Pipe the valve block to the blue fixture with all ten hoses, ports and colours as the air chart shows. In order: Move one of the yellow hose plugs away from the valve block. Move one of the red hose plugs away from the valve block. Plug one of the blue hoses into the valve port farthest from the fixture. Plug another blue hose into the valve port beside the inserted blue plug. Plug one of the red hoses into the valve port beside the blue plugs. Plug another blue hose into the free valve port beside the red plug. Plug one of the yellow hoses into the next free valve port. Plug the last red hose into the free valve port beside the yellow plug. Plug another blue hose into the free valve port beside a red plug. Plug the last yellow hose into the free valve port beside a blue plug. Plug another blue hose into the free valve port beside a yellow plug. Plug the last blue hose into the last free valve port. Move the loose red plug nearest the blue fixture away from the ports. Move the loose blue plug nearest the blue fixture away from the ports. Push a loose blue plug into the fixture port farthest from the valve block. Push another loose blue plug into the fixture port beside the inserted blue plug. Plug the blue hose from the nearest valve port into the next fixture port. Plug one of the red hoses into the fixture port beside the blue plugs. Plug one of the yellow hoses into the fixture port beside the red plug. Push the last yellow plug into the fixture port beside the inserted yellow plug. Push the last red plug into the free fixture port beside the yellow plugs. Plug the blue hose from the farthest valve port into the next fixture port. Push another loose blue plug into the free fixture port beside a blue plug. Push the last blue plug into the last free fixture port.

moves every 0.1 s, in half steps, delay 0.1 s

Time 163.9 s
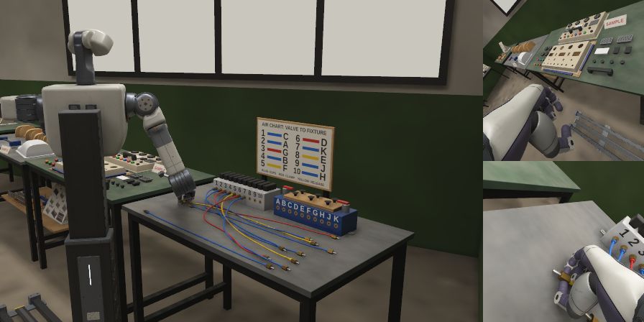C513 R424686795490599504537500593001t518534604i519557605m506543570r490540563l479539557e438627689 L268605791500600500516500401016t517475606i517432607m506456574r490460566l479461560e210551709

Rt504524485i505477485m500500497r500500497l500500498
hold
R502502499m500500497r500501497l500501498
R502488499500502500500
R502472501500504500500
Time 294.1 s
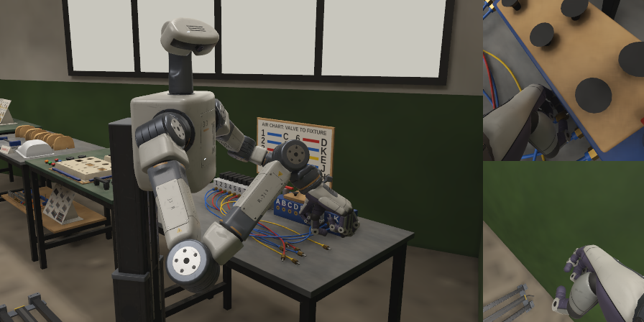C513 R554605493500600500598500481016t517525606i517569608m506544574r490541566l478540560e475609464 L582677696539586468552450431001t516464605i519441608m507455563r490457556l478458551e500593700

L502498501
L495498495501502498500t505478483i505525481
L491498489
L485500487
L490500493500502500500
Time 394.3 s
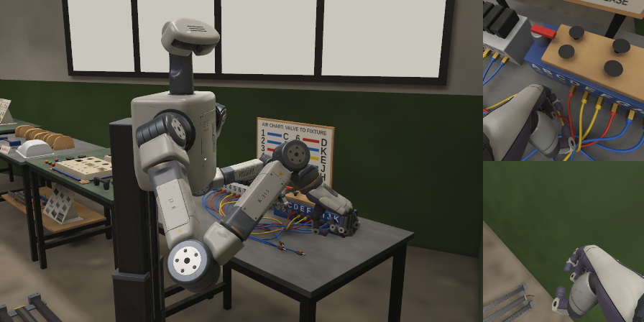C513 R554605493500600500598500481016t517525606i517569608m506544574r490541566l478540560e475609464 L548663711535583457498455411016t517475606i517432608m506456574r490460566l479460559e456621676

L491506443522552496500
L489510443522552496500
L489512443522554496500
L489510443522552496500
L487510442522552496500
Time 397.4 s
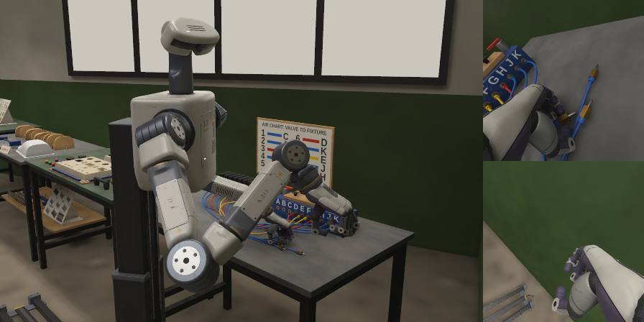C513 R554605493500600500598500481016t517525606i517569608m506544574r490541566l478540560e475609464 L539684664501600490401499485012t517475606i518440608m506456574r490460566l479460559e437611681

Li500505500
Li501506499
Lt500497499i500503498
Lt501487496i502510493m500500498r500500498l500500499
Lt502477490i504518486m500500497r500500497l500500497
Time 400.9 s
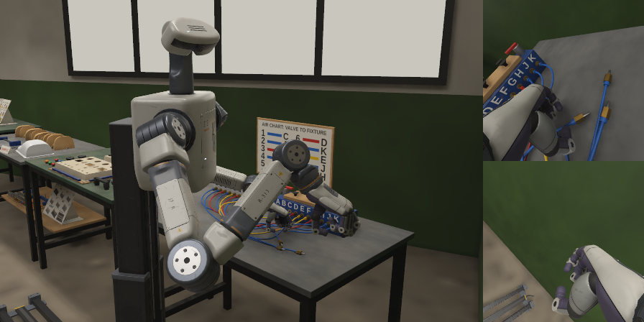C513 R554605493500600500598500481016t517525606i517569608m506544574r490541566l478540560e475609464 L537673672502599490401500484017t516476607i517431608m506456574r490460566l478461559e434602688

L500492506
hold
hold
L504526480500502500500
L505550462500504500500
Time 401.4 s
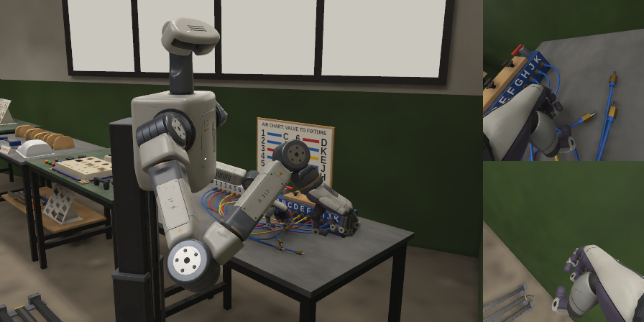C513 R554605493500600500598500481016t517525606i517569608m506544574r490541566l478540560e475609464 L537670674501599490401500485016t517474606i517431608m506456574r490460566l479461560e434599691

L505558462500504500500
L504554472500504500500
L502544486
L499534496t500496500i501505500
L500520500
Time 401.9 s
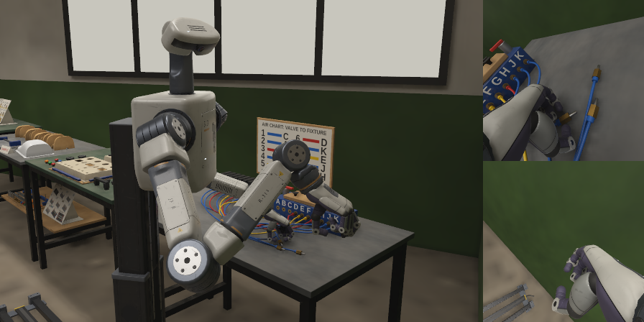C513 R554605493500600500598500481016t517525606i517569608m506544574r490541566l478540560e475609464 L538684666501599490401500488016t517474606i517431608m506456574r490460566l479461560e437608684

Li501505500
Lt500497500i500505500
Li500505500
Lt500498500i500505500
L498506501t500497501i500504501
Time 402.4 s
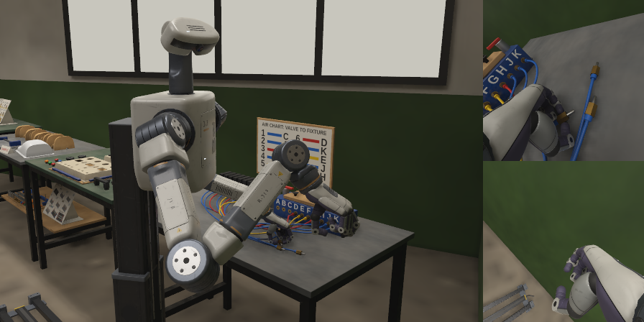C513 R554605493500600500598500481016t517525606i517569608m506544574r490541566l478540560e475609464 L538685666501599490401500488008t517470606i518439607m506456574r490460566l479461560e437609683

Lt500501500i500500501
Lt501490496i502509495m500500499r500500498l500500499
Lt502480489i504518488m500500497r500500497l500500497
Lt504473484i506523482
Li505521485m500500497r500500497
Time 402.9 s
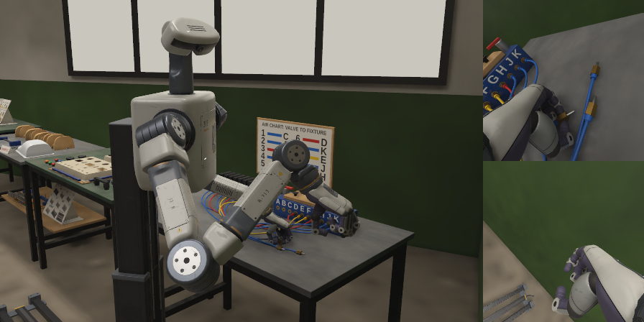C513 R554605493500600500598500481016t517525606i517569608m506544574r490541566l478540560e475609464 L538686666501599490401500488003t518468605i519442606m506456572r490460565l479461558e437609683

Lt503475485i505523485m500500497r500500497l501499498
Lm500500497l501499498
Lt502476485i504519488m500499498r500500497l501499498
Lt501483489i503512492
Lt500496497i501503497m500500502r499500500l500500501
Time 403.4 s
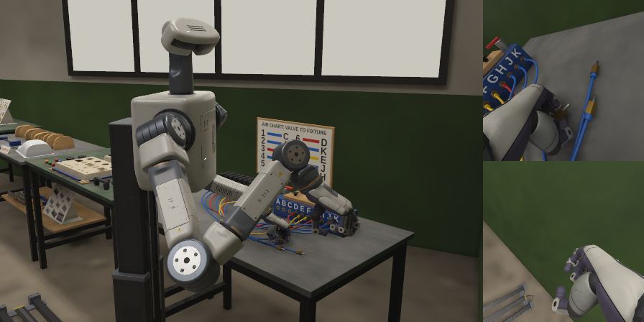C513 R554605493500600500598500481016t517525606i517569608m506544574r490541566l478540560e475609464 L538686666501599490401500488000t520461604i520451605m506455564r490460561l479460555e437609683

Lt500504500i500497499m500500502r500500502
Lt499507500i499495499
Lt499508501i499493500m500500502
Lt497519502i496478501m500503505r500500502l500500501
Lt495523503i496474501m500501506l500500502
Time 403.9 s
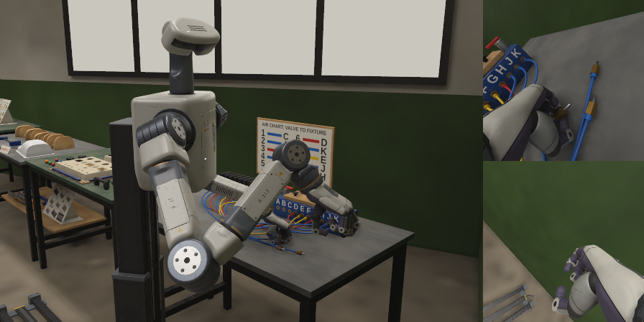C513 R554605493500600500598500481016t517525606i517569608m506544574r490541566l478540560e475609464 L538686666501599490401500488001t519465604i519445605m506454564r491460562l479460556e437609683

Lt496520502i497480501m500500508r500500502
Lt497514499i499494501m500500506r500500502l500500502
Li500502501r500500502
Lt499508498l500501501
Lt500507498l500501501
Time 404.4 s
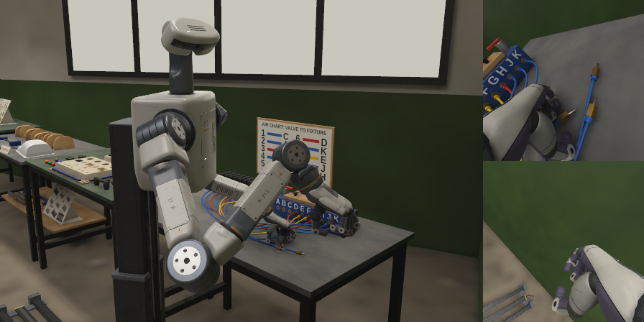C513 R554605492500600500598500481016t517525606i517569608m506544574r490541566l478540560e475609464 L539685666501599490401500488030t514484607i516423607m506456574r491460565l479460558e438608684

hold
Lt501505497
L493508502t502505497
L493492502t502504497
L495470505t502497498i500505500
L498450514t502489499
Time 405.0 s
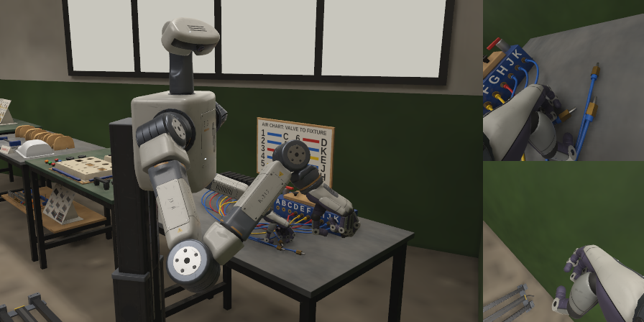C513 R554605493500600500598500481016t517525606i517569608m506544574r490541566l478540560e475609464 L538684667501599490401499488031t516487607i516424607m506456574r491460566l479461559e437608684

L499442527t501489499
L497448532t500495500i500504501
L496458530t500499500i500503500
L497476518i500502500
Lt500499500
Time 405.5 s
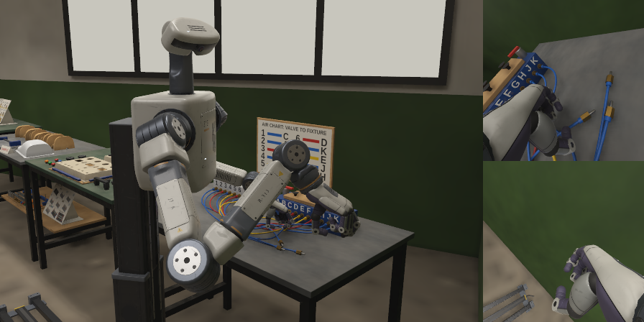C513 R554605493500600500598500481016t517525606i517569608m506544574r490541566l478540560e475609464 L537671673501599490401500488018t517477607i517431608m506456574r491460566l479461559e435599691

L502500501t500500499i500502499
Lt500496498i501506498m500500498r499500498l500500499
Lt500499500i500501500m499500500r499500500l501500500
Lt501495499i501503499m500500498r500500499l500500499
L501512490500498500500t500500501i499496501m500500501r500500501l500500501
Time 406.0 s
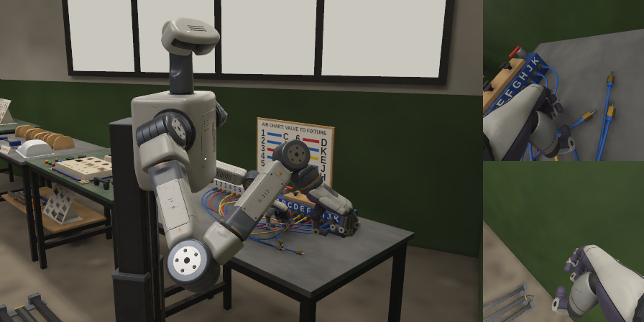C513 R554605493500600500598500481016t517525606i517569608m506544574r490541566l478540560e475609464 L537671673501599490401500488014t517475606i518434607m506456573r490460565l479461559e435598692

L504534470500494500500r500500501
L505548460500492500500t500502501i499497501
L505550462500494500500
L503544476e504532470
L501538490e506518485
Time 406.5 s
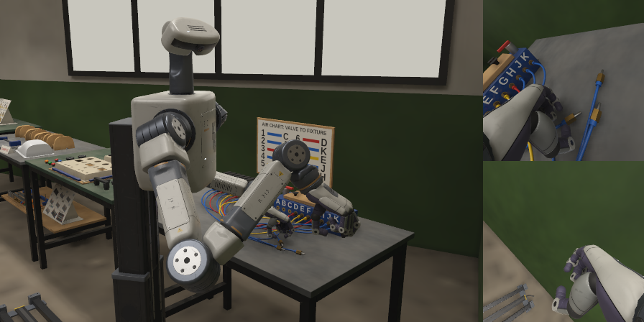C513 R554605493500600500598500481016t517525606i517569608m506544574r490541566l478540560e475609464 L538680666501599490401500483016t517475606i517431607m506456574r490460566l478461560e435608683

L501526498t501495500i501505500e504510493
L499512502e501504496
hold
L500500500t500498500i500505500
Li500505500
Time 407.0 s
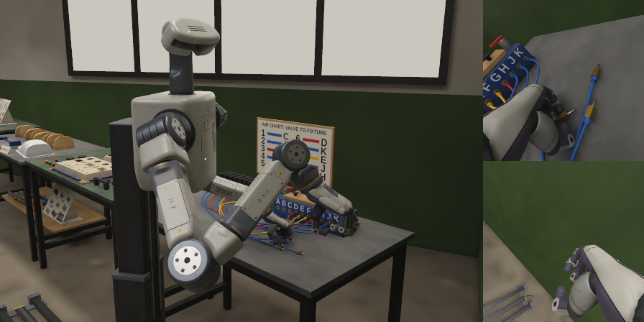C513 R554605493500600500598500481016t517525606i517569608m506544574r490541566l478540560e475609464 L538685665502599490401500483009t518470606i518436608m506456574r490460566l478461560e436610681

Lt499503500
Li501505500
Lt501491496i502508496m500500499r500500499l501500499
Lt503478490i504517489m500500497r500500497l501500497
Lt504471483i505522482
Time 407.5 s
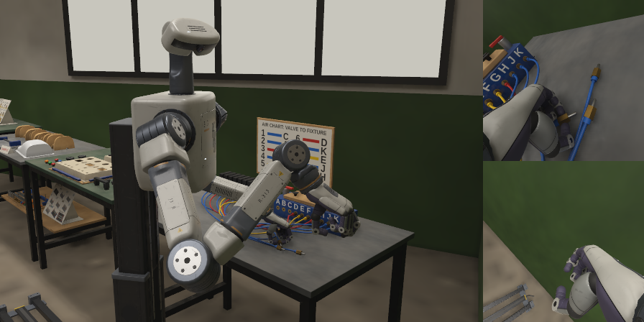C513 R554605493500600500598500481016t517525606i517569608m506544574r490541566l478540560e475609464 L538685665502599490401500483005t517470606i519443607m506456573r490460565l479461559e436610681

Lt504475485i505521484m500500497r500500497
Lt503475485i506523483m500500497r500500497l501500498
Lt503476486m500500497l501499498
Lm500500497r500500497l501499498
Li506524482m500500497r500500497l500500498
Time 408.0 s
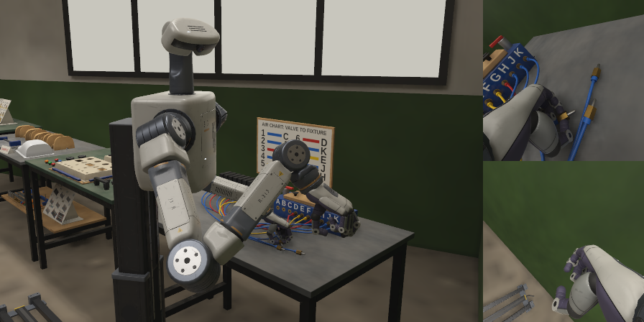C513 R554605493500600500598500481016t517525606i517569608m506544574r490541566l478540560e475609464 L538685665502599490401500483001t518465605i518442607m506456569r490460561l479460555e436610681

L500492500500498500500
L500478500t503477484i506524481m500500497r500499497l500500498
L500466500498492501500
L500458500495480503500
L498456501491468504500m500499498r500499499l500499499
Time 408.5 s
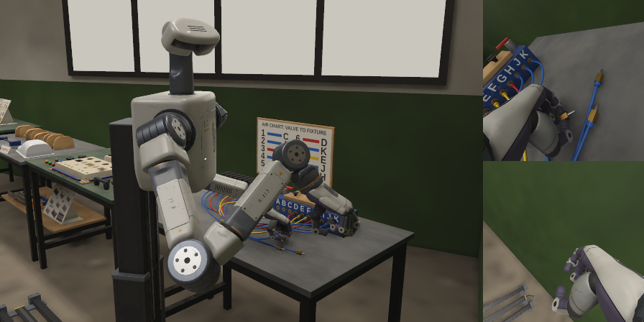C513 R554605493500600500598500481016t517525606i517569608m506544574r490541566l478540560e475609464 L538680665501599488402499478001t518465605i518442607m507456564r490459557l479460552e435610681

L498454506489458503500
L499460516486450504500
L501474532486446506500r499499499l500499499e504530455
L504488545486446506500
L503498557486444506500
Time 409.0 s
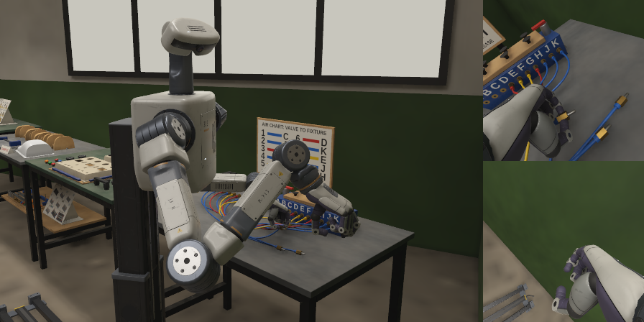C513 R554605492500600500598500481016t517525606i517569608m506544574r490541566l478540560e475609464 L538670670505597478420491441001t518465605i518442607m507455563r490458556l478459551e432616669

L501504561484444506500
L500504558484446506500
L501502556486446506500
L500502558486446506500
L502502559486446506500
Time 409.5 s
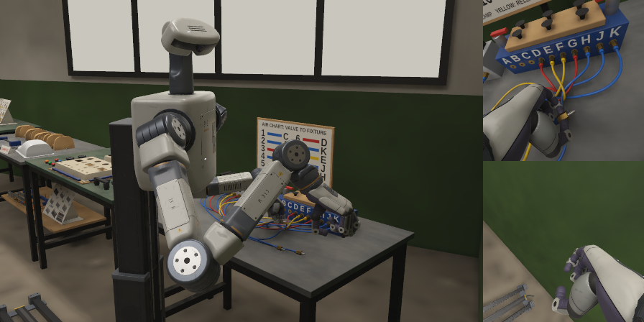C513 R554605493500600500598500481016t517525606i517569608m506544574r490541566l478540560e475609464 L539670685514594468460476412001t518465605i518442607m507455563r490458556l478458551e439624660

L502502559486446506500e549520495
L500502558486446506500e550516500
L500502558486446506500e554514501
L501502556486446506500e558512502
L500502558486446506500e560510507
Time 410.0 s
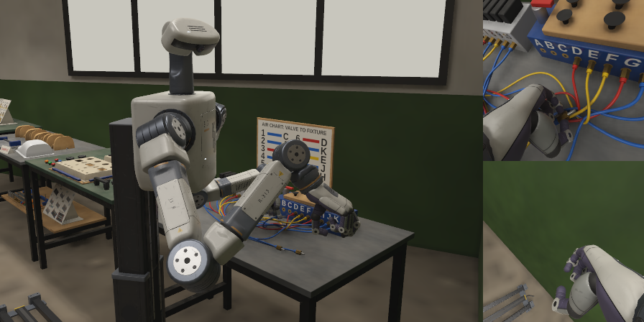C513 R554605493500600500598500481016t517525606i517569608m506544574r490541566l478540560e475609464 L540671700527590465509462408001t518465605i518442607m507455563r490458556l478458551e452629658

L500502558486446506500e561506511
L503502557486446506500e563502514
L503504555486448506500e562498517
L505506555486450506500
L513514549491462504500
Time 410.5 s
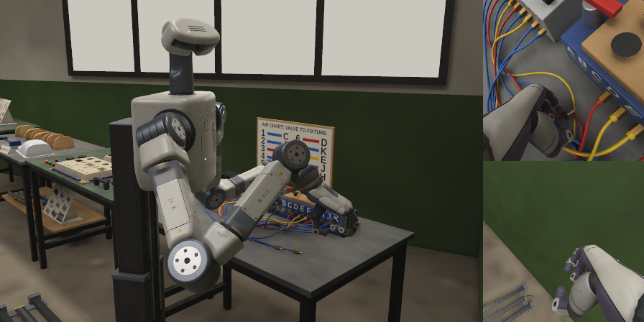C513 R554605493500600500598500481016t517525606i517569608m506544574r490541566l478540560e475609464 L541672716539587469553451430001t518465605i518442607m507455563r490458556l478458551e469630661

L526524547496480501500
L532526542503492497500
L533516536511498491500
L524506524513502489500
L509500511509502492500
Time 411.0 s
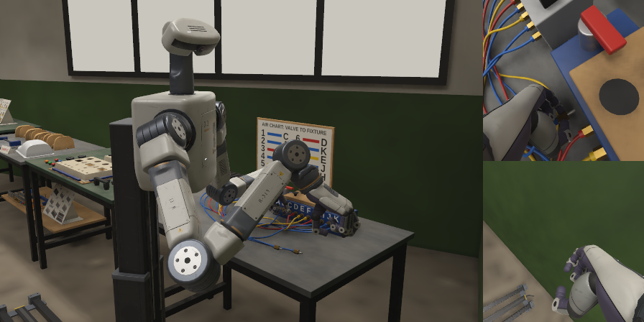C513 R554605493500600500598500481016t517525606i517569608m506544574r490541566l478540560e475609464 L548676727546585475560450438001t518465605i518442607m507455563r490458556l478458551e480628666

L501500502t502477484i506525480r500499500
hold
hold
L502502501501502498500
L504502501502506499500
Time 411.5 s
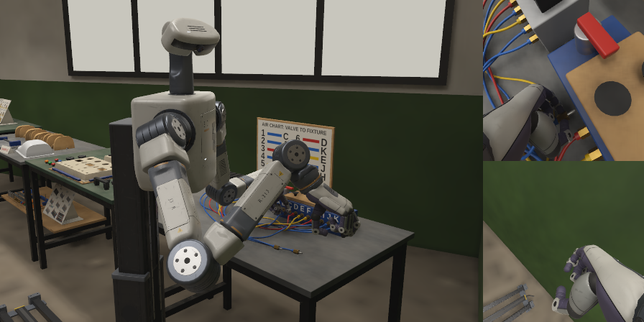C513 R554605493500600500598500481016t517525606i517569608m506544574r490541566l478540560e475609464 L549676728548585477559450436001t518465605i519442607m507455563r490457556l478458551e480628665

L503502503
L505500505
L507500506
L509500507
L510500509498498499500
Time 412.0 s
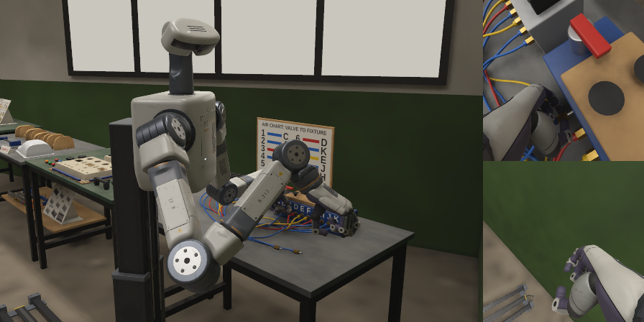C513 R554605493500600500598500481016t517525606i517569608m506544574r490541566l478540560e475609464 L550677729547585477557450435001t518465605i519442607m507455563r490457556l478458551e480628666

L512498510498498501500
L509498505499498502500
hold
hold
L509500507483500485500
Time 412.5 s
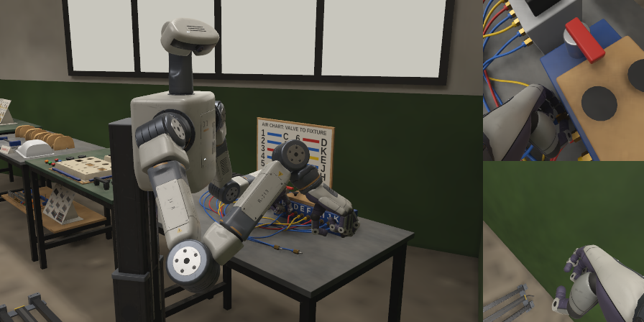C513 R554605493500600500598500481016t517525606i517569608m506544574r490541566l478540560e475609464 L551677730547585477559450436001t518465605i518442607m507455563r490457556l478458551e483627667

L511500512465498471500
L515498515456496465500
L513498512460494472500
L514498510501494511500t503478485
L514496508536494541500
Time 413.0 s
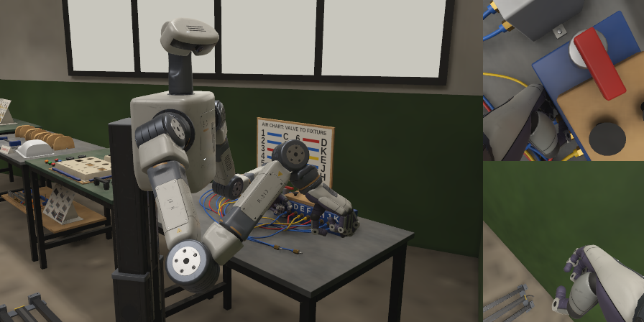C513 R553605493500600500598500481016t517525606i517569608m506544574r490541566l478540560e475609464 L553676731564565458548424456001t515464605i518442607m507455563r490457556l478458551e486625671

L514496508509496513500
L514496510467498470500
L511496512493502490500
L511496512535504529500
L512498510517506507500
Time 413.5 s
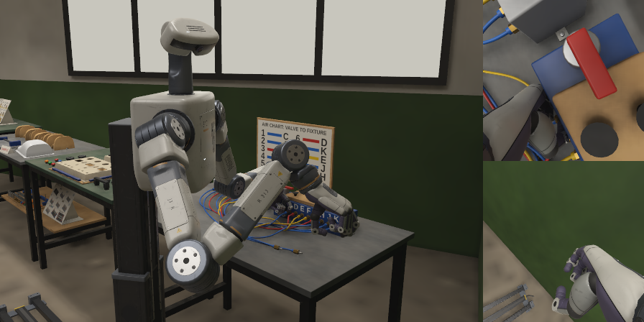C513 R553605493500600500598500481016t517525606i517569608m506544574r490541566l478540560e475609464 L553676731557574464557433452000t513464605i518442607m507455563r490457556l478458551e488624672

L514500510475506464500
L513500512470504460500e498490520
L511500512487502482500t507479487
hold
L512498510501502498500t508477484i506524482
